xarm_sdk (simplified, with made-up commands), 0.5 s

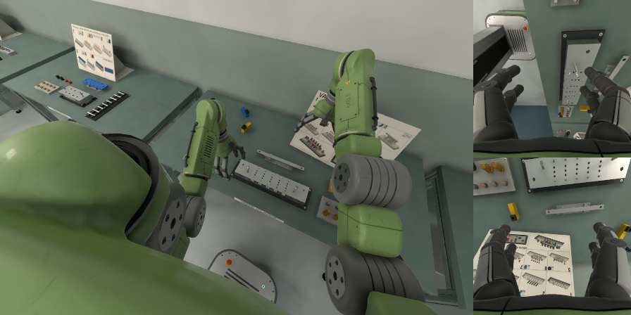R 639 13 271, -1 0 -100, 0 100 0, 126, tips 18 -74 147, 18 74 147, -18 74 147, -18 -74 147. L 416 253 152, -3 -31 -95, 100 0 -3, 101, tips 18 59 146, 18 -58 147, -18 -58 147, -18 59 147. Base. Camera 101 42 763, 48 29 -82, 52 -86 0
right.set_servo_cartesian([638.9, 13.1, 271.2, -179.8, -0.3, 180.0])
right.set_gripper_position(850)
right.move_thumb(18.4, -73.9, 146.7)
right.move_index(18.4, 73.6, 146.7)
right.move_middle(-18.4, 73.6, 146.7)
right.move_ring(-18.4, -73.7, 146.7)
left.set_servo_cartesian([416.3, 253.1, 152.5, -178.5, 17.9, 90.3])
left.set_gripper_position(683)
left.move_thumb(18.4, 58.9, 146.5)
left.move_index(18.4, -58.5, 146.5)
left.move_middle(-18.4, -58.5, 146.5)
left.move_ring(-18.4, 59.1, 147.1)
base.move(0.0, 0.0, 0.0)

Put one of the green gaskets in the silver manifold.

right.set_servo_cartesian([636.6, 12.4, 272.8, -179.8, -0.2, 180.0])
right.move_ring(-18.4, -73.6, 146.7)
left.set_servo_cartesian([413.8, 252.3, 153.7, -178.6, 17.9, 90.3])
left.set_gripper_position(687)
left.move_thumb(18.4, 59.5, 146.8)
left.move_index(18.4, -58.6, 147.0)
left.move_middle(-18.4, -58.6, 147.0)
left.move_ring(-18.4, 59.4, 147.0)
base.move(37.1, 71.6, 4.3)
